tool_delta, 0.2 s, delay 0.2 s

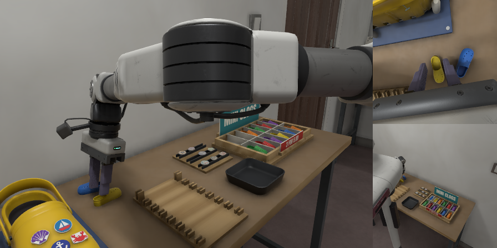R -214 338 541, -17 97 -18, -74 0 67, 35. Base. Camera 385, -1 33 94, 100 3 0

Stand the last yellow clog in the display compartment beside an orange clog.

R495500519500500501465 B500500500
